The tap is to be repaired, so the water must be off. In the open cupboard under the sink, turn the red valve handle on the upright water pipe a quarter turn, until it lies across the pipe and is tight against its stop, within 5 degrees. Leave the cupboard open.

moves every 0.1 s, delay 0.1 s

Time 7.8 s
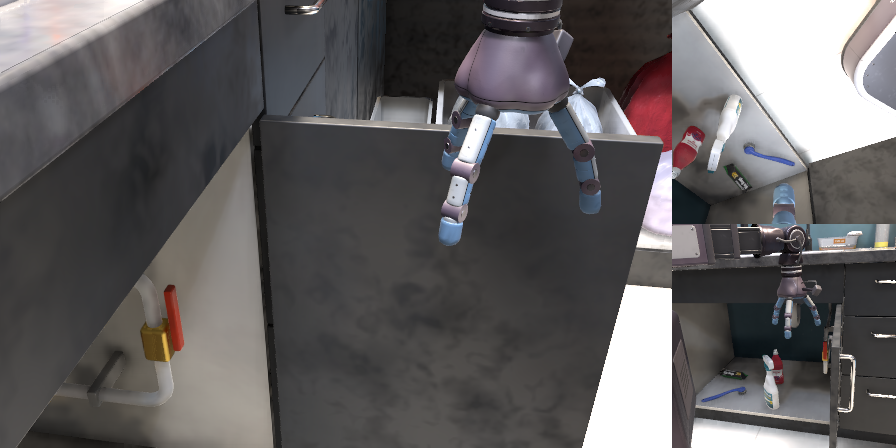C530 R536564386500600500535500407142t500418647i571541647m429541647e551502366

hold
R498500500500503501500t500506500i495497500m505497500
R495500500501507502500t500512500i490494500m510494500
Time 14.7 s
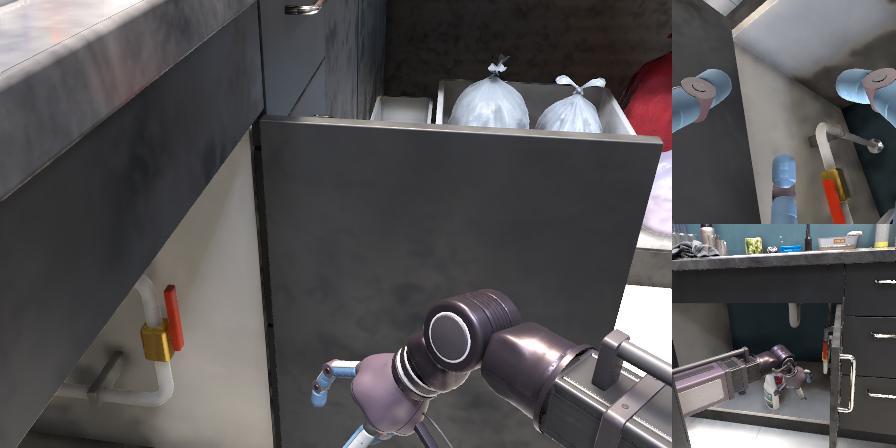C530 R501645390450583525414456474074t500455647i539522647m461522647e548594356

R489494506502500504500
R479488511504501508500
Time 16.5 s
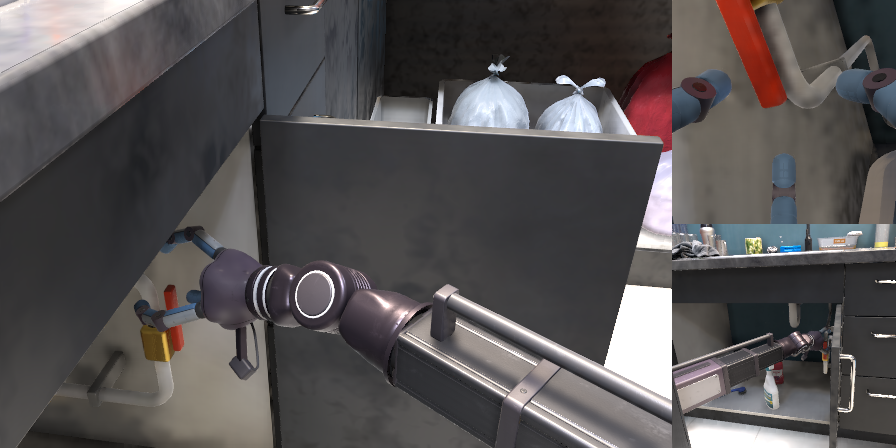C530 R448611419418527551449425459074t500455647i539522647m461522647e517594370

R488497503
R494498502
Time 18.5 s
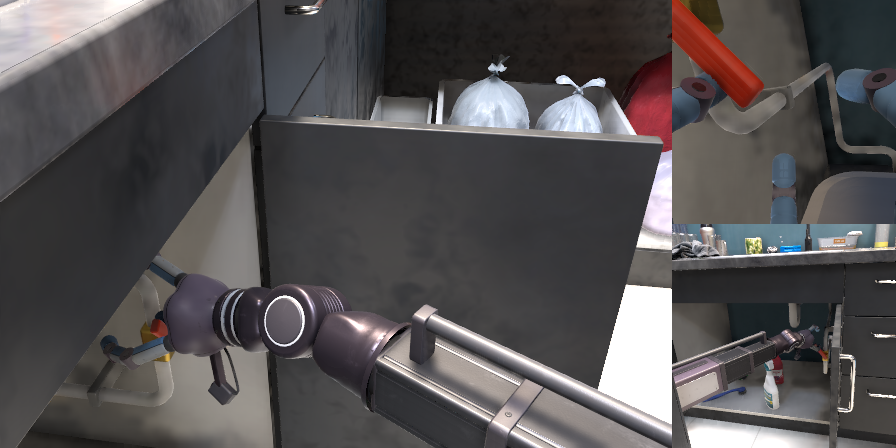C530 R441613406416531545446436445073t500455646i539522647m461522647e512594363

R496513486500496492500
R496514487500496492500
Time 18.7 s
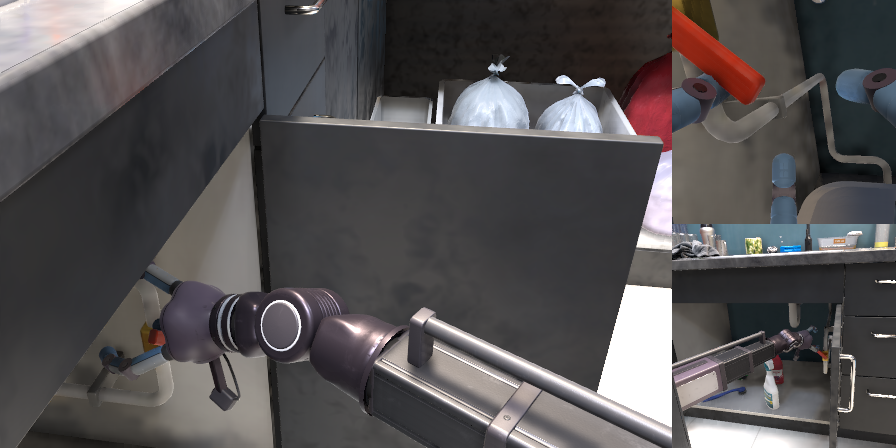C530 R440615404417534543445439443073t500456646i539522647m461522647e511594362

R496515488500496491500
R497515489499496491500
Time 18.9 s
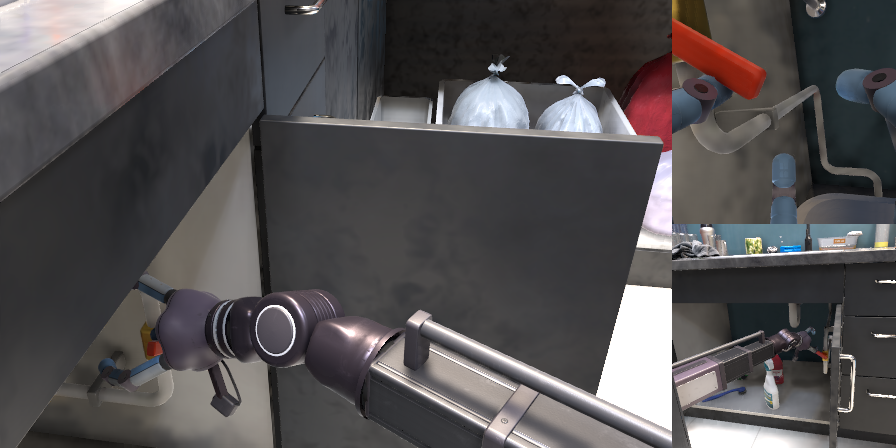C530 R440618402418538542443443441072t500457646i539522647m461522647e510594361

R497516490499496491500t500500501
R497515492499496492500t500499501
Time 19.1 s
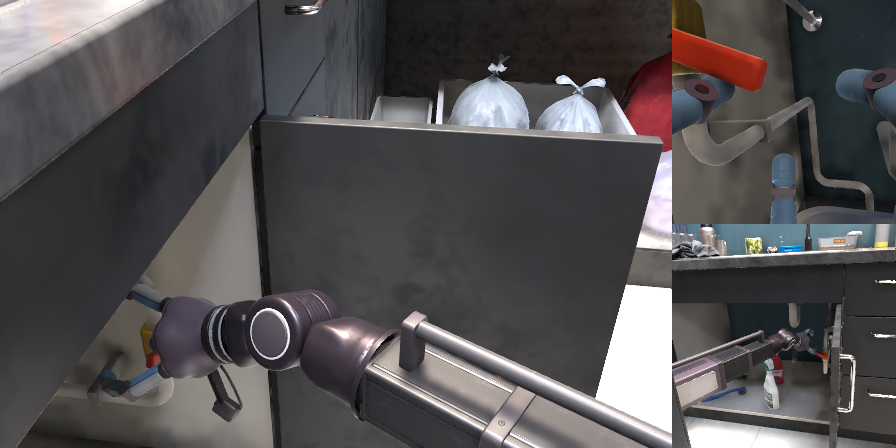C530 R440619401419541541442445440072t500458646i539522647m461522647e509594360

R498514493499496492500t500498501
R498513495499497493500
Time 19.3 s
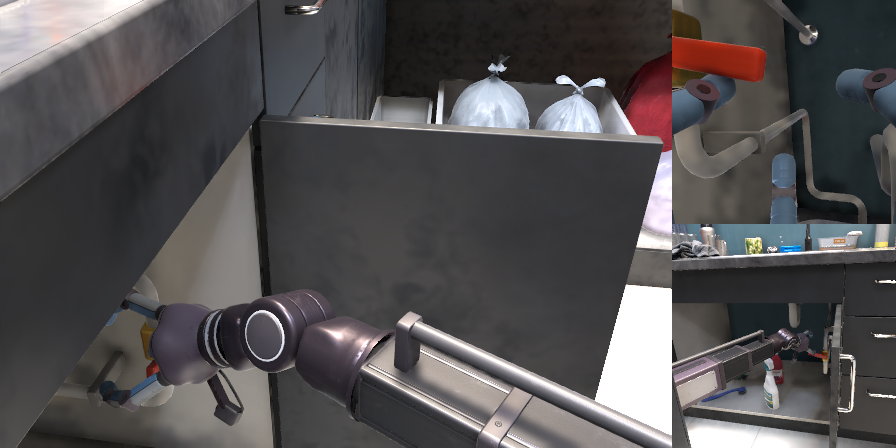C530 R439622400420545539441449438072t500458646i539522647m461522647e508594360

R498512497498497494500t500496501
R498510498497499495500
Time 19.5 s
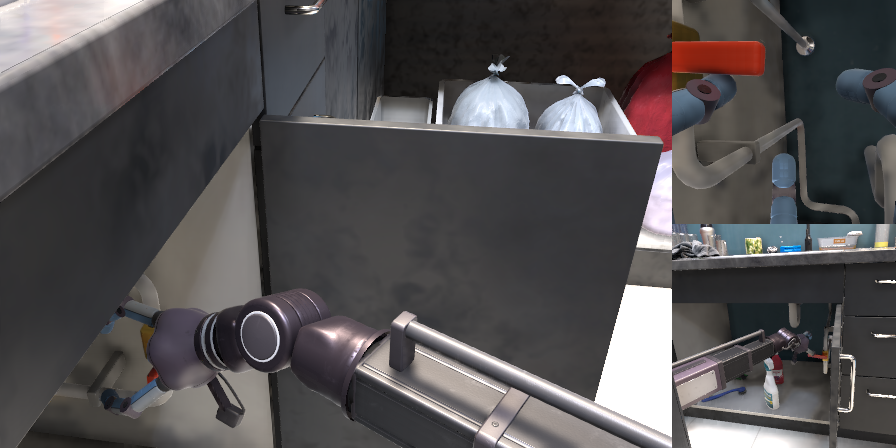C530 R439624399421549538440452436071t500458646i539522647m461522647e507594360

R499509499497499496500t500495501
R499507499497500497500t500494501
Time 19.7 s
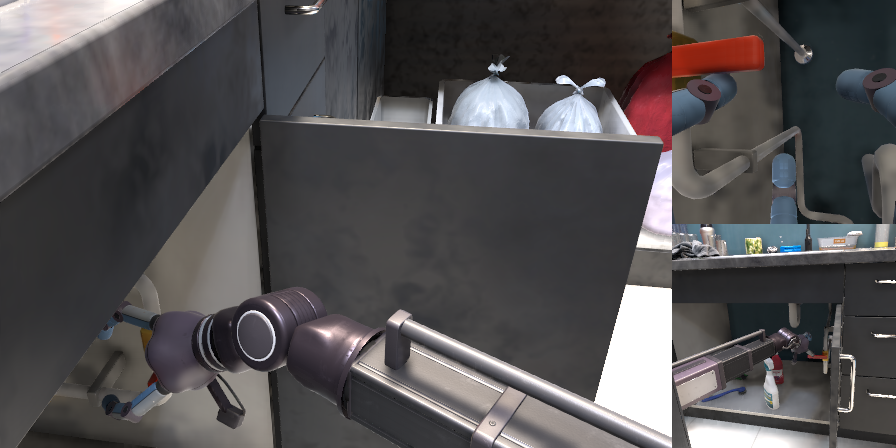C530 R439626399423552537439454436071t500459646i539522647m461522647e506594361

R499506499t500492501
Rt500489501
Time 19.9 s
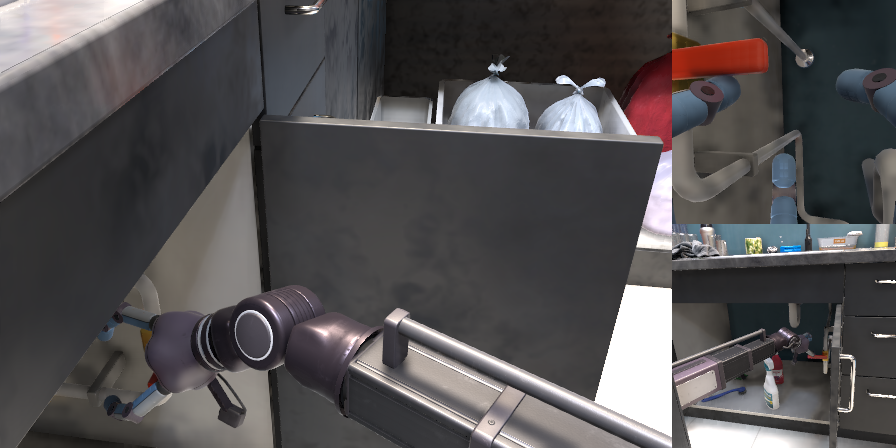C530 R439626399424553537438455436069t500462646i539522647m461522647e506594361

Rt500487501
Rt500485501
